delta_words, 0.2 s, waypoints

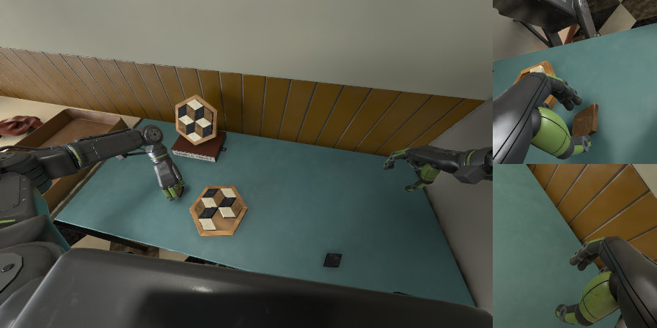R 444 408 249, 0 100 -1, -23 1 97, 61, tips 15 9 124, 24 84 126, 7 85 125, -10 40 66, -21 39 59. L -289 585 294, 0 100 0, -45 0 89, 45, tips 15 -17 125, 24 -77 126, 7 -77 125, -10 -40 66, -22 -40 59. Base. Head 7 54. Camera 624, 0 81 58, 100 0 0

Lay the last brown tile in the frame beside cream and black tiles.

R right 0 tipaway 0t500500500i500500500m500500500l500500500 L right 1 down 10 near 1 close 1t500500500i500500500m500499500r500500500l500500499 B500500500 E500501
